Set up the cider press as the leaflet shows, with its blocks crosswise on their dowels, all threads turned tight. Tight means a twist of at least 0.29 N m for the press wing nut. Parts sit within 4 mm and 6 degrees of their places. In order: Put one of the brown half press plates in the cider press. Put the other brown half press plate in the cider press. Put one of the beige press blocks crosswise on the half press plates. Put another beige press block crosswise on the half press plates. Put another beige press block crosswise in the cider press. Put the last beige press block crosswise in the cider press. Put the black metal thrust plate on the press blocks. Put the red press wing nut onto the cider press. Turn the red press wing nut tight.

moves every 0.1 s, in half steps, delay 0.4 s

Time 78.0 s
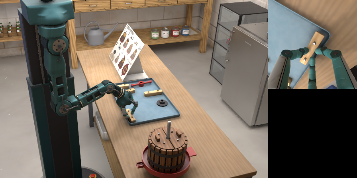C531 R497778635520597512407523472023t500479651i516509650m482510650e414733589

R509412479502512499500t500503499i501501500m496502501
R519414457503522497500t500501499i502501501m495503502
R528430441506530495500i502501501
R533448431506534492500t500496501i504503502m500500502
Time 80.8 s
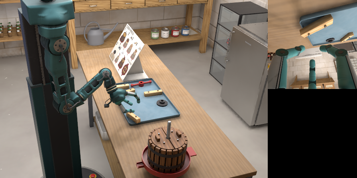C531 R504755625573564522522446581050t500467652i529517652m471517652e416733591

R499508511568558526500
R499510511566558527500
R501508513563558527500
R499508511559560531500
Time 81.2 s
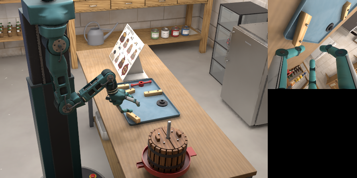C531 R504757627575562523555422530050t500467652i529517652m471517652e417733591

R501506513544560544500
R503504513529560557500
R505504512515562566500
R506504510505564567500
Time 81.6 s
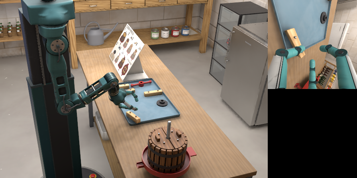C531 R504759630572566521568435466050t500467652i529517652m471517652e417733591

R505504512497568561500
R504504510495570552500
R501504510496566535500
R499506508499560520500
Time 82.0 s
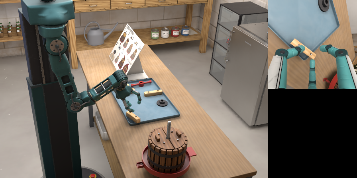C531 R504761632546589506561473426050t500467652i529517652m471517652e429732595

R500510506499546508500
R501512504498534501500
R500512503499522498500
R498510501500512500500
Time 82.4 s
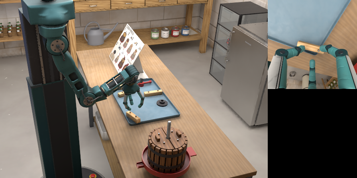C531 R504762634513599490525487404050t500467652i529517652m471517652e443728601

R500508500500506500500
hold
hold
hold
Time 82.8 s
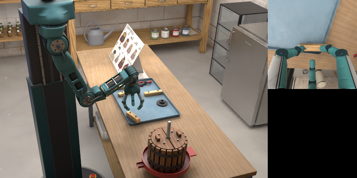C531 R504764635508599486503486401050t500467652i529517652m471517652e443728601

hold
R502512496
R503524492500502500500
R505530490
R506528492502502499500
R505532493
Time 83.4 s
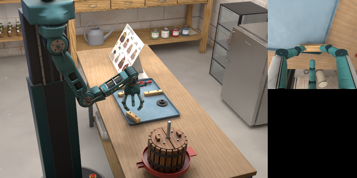C531 R504765635508599486501486401050t500467652i529517652m471517652e442728601

R503534495
R502528496
R500520497
R502512499
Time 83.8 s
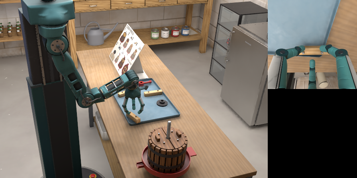C531 R505771633508599486500486401050t500467652i529517652m471517652e441728600

R500508497
hold
hold
hold
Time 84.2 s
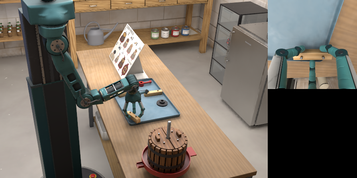C531 R506777632508599487500487401050t500467652i529517652m471517652e440729599

Rt500505500i496498500m504497500
Rt500510500i491495500m509495500
Rt500502499i496498499m504498499
Rt500500501i499500500m501500500
Rt500504500i497498500
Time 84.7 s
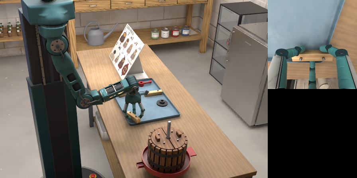C531 R506778632508599487500487401050t500467652i529517652m471517652e440729599

Rt500504499i496497499m505497499
Rt500507497i490494496m511494496
Rt500507497i489494495m513492495
hold
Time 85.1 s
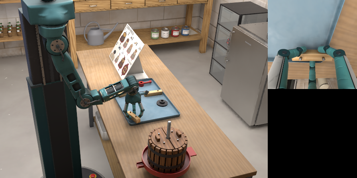C531 R506778632508599487500487401040t500472652i524514652m476514652e440729599

hold
Rt500505498i493496497m513492494
hold
Rm514492494
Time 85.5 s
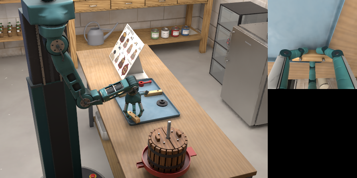C531 R506778632508599487500487401030t500478651i518510650m476514652e440729599

Ri493496497
R500492500t500505498
R500476500i492496497m515491494
R500452500
R500432500
R500420482502508499500
R498416449503522495500
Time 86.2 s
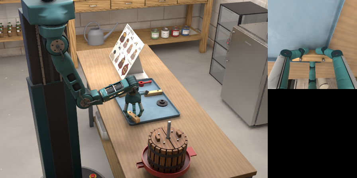C531 R506777632508599487500487401029t500479650i517510650m476514652e440729599

R496424416508534485500
R495442393515544474500
R491454383517548464500
R490456379514550458500
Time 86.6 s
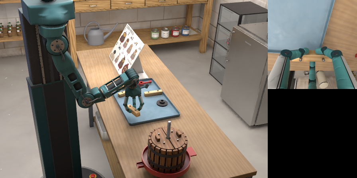C531 R506764631509599487498487401028t500479650i517510650m476514653e442728600

R491456380511552461500
R493458382509554468500
R496458382509554477500
R498456382508554488500
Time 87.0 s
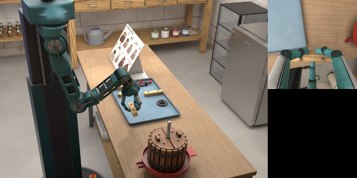C531 R505751610523597493468500405028t500479650i516510650m476514653e432732592

R500456381508554493500
R500456381509554495500
R497456381509554495500
R497454381508552493500
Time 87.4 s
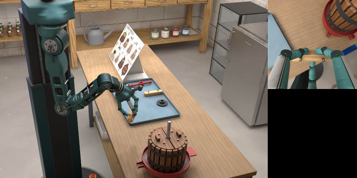C531 R504741585542590488437519425028t500480650i516509650m476514653e418733589

R497454381508550491500
R497456381508548491500
R497456381505546490500
R497456381505546490500
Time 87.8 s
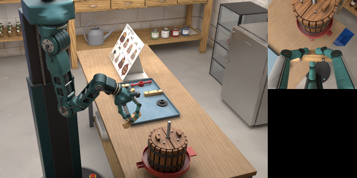C531 R503732560539590479415527456028t500480650i516509650m476514653e425732585

R497454384505544490500
R497454384506540489500
R497454381506538489500
R496456382506538492500
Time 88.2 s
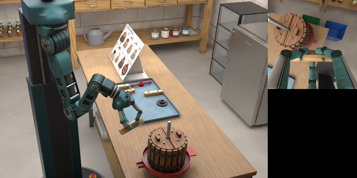C531 R502722535537588471407535489028t500480650i516509650m476514653e434730574

R497454384505536490500
R497454384501534486500
R496458395500530484500
R496466413499524487500
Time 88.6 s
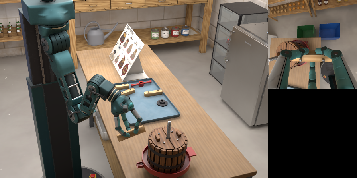C531 R501712509534588466411542519028t500480650i516509650m476514653e441723560

R497474436498518491500
R500482457498512494500
R500490476499506496500
R501496492497502497500
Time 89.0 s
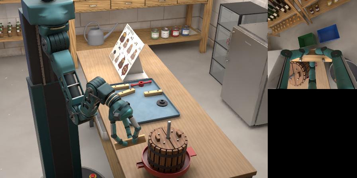C531 R500703485532586460423548542028t500480650i516509650m476514653e445715547

hold
R500500500
R500500500
B498500504
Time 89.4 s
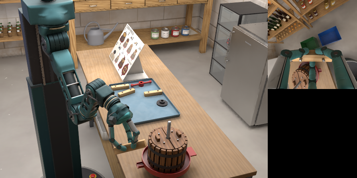C531 R500699474532584457430552549028t500480650i516509650m476514653e446711542

B494500515
B487500531
R502496506 B481499546
B476499559
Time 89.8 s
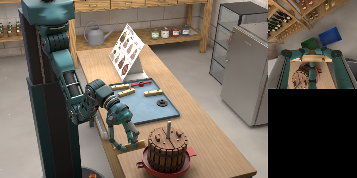C531 R500699474533584456430553548028t500480650i516509650m476514653e446712542

R501496507 B472498567
B470498571
R498500501 B470498570
B472498566
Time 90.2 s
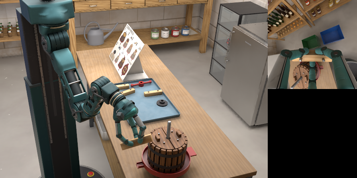C531 R508699486536584459426553542028t500480650i516509650m476514653e449712550

B475499559
B480499548
B486499534
R500502494 B492500518
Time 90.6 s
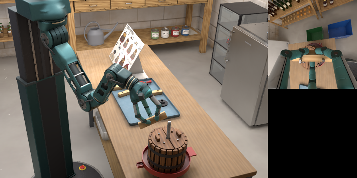C531 R524699520544584467419553526028t500480650i516509650m476514653e453712570

hold
R499502493
hold
hold
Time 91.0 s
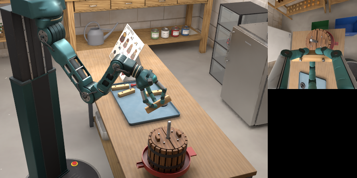C531 R530699547548584474416553514028t500480650i516509650m476514653e453712585

hold
R503500500504500505500
R507504496506500510500
R513506491512500516500
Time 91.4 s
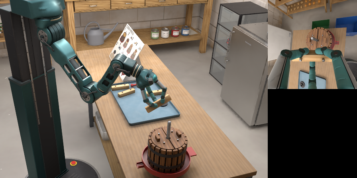C531 R530699547548584474416553513028t500480650i516509650m476514653e452712586

R519508489514500522500
R521508487517500525500
R522510489519500528500
R524510487521500530500
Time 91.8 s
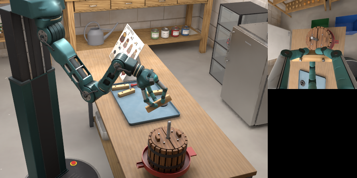C531 R531700547545586476414549515028t500480650i516509650m476514653e454710585

R525510486521498530500
R525512486519498528500
R522520486519500528500
R519546489515500524500
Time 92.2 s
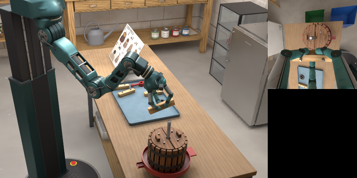C531 R535702545529595488407531520028t500480650i516509650m476514653e462699580

R513572491510500518500
R507584496505500509500
R502578499
R498564501500500500500
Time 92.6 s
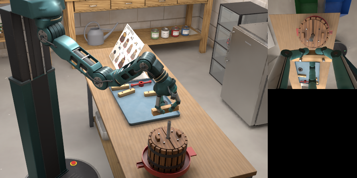C531 R539705542507600503403506522028t500480650i516509650m476514653e470683575

R500546500
R500528500
R500518500
hold
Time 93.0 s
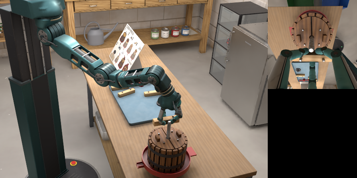C531 R541721542498600508402496522028t500480650i516509650m476514653e471681574

R500504500
hold
hold
hold
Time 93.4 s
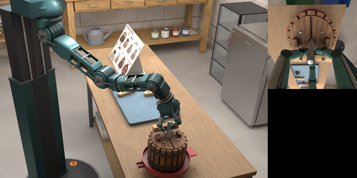C531 R541728541498600508402496522028t500480650i516509650m476514653e470684575

R500502500
R502506499500498500500
R502508499
R503508500500498500500
R503510500
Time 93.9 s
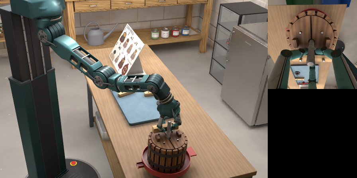C531 R541729541498600508402496522028t500480650i516509650m476514653e470684575

R501510502
R500508500
R500510500
R499510498
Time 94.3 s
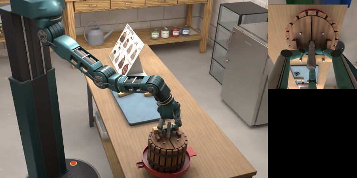C531 R542731541498600508402496520028t500480650i516509650m476514653e470683575

R497510500
R497510500
R500510500
R500508500
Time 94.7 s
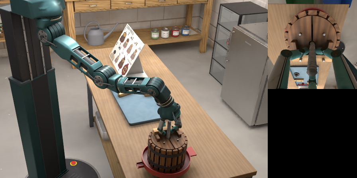C531 R542733541498600508402496520028t500480650i516509650m476514653e470684575

hold
hold
R502500499
hold
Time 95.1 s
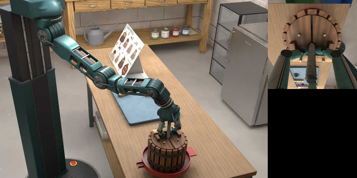C531 R541735541498600508402497520028t500480650i516509650m476514653e470684575

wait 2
R500502500
Rt500501500i496498498m513493495
Rt500494502i504502501m505497498
Rt500488502i511506502m497501499
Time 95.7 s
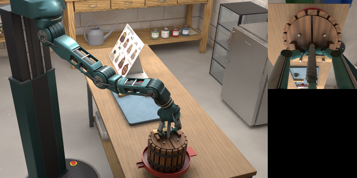C531 R542735541498600508402496520028t500480650i516509650m476514653e470684575

Rt500488503i513507503m496503500
Rt500491501i512507502m495503500
Rt500497500i507504501m497502500
Rt500499500i506504501
hold
Ri505503501
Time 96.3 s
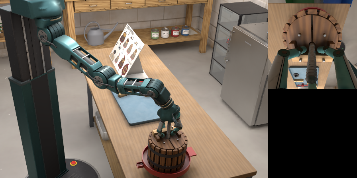C531 R542735541498600508402496520042t500470652i524514651m474515652e470684575

Ri505503501
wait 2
R497492500
R496478498
R497454500502500499500
R500428500i498499500
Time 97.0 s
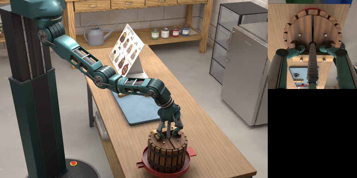C531 R542735541498600508402496520051t500466653i529517652m471517652e470684575

R500404506i497498500
R495390512500498500500
R489420536497494497500
R480472565495490491500
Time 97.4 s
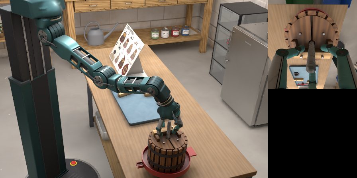C531 R541730541498600508402496520053t500466653i532519653m471517652e470683575

R473510585493488485500
R471524589488486474500
R471532589484486463500
R467538590482486458500
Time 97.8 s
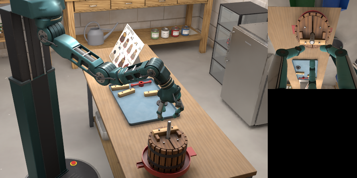C531 R540710544500600507402499518051t500466653i529517653m471517652e472680575

R463542601482484452500
R459544612483480453500
R459544618491476468500
R462546618495474485500
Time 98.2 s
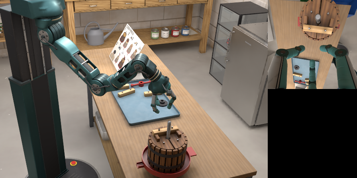C531 R535714562519598499402519509051t500466653i529517653m471517652e462703587

R465546615499474496500
R465544612498474501500
R465544612500472503500
R465544612500470503500
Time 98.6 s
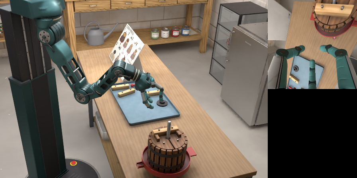C531 R528722585548587492412547492051t500466653i529517653m471517652e439725603

R464542614500470503500
R464542614500470503500
R465542612498468501500
R465544612498468501500
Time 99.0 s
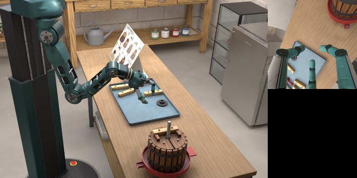C531 R521731609550587500416548474051t500466653i529517653m471517652e426730612

R465544612498468501500
R465542612500466503500
R465542612498466507500
R465542612493468514500
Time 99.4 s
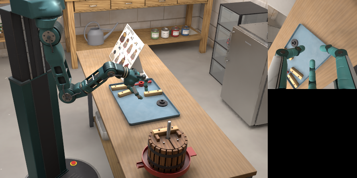C531 R513740634547588510423546455051t500466653i529517653m471517652e416732616

R468540615488468523500
R469540617484468527500
R468540615483470526500
R468538610486472520500
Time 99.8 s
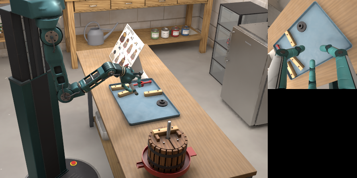C531 R505749658542589519435543437051t500466653i529517653m471517652e413733618

R471534592492476512500
R477530571498482504500
R487528546502488499500
R492526528
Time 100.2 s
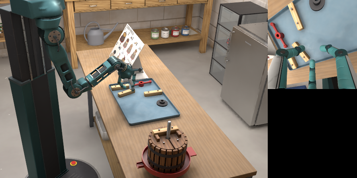C531 R498759683521597515446525420051t500466653i529517653m471517652e423730628

R495520515502496499500
R498512507
R500506503
hold
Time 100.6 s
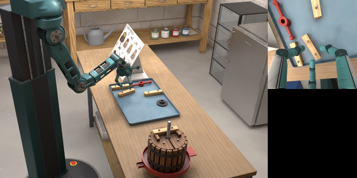C531 R493766699515598513456518412051t500466653i529517653m471517652e427728635

hold
R500500500
hold
hold
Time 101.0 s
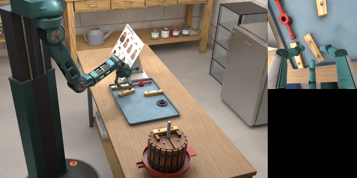C531 R492769701515598514458519411051t500466653i529517653m471517652e427728635

R497518503
R495536507
R494542505
R497536503
R500530500
R502522499
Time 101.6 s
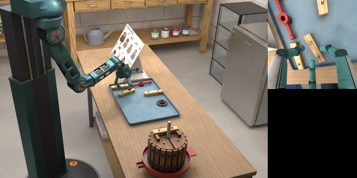C531 R492771701515598514458519411051t500466653i529517653m471517652e427728635

R502512499
R499506498
R500502500
hold
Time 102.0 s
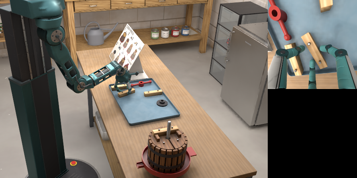C531 R492779702515598514458519411051t500466653i529517653m471517652e426728635

hold
hold
Rt500506500i495497499m504497500
Rt500510500m509495500
Rt500505500i495497500
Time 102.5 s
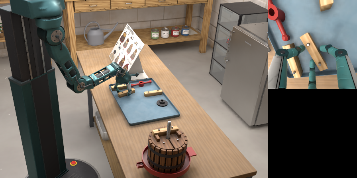C531 R492780702515598514458519411051t500466653i529517653m471517652e426728635

Rt500505500i496498500m504498500
Ri496498500m502499500
Rt500504498i496497498m504498498
Rt500507497i491495496m509495496
Rt500510496i486492494m513492494
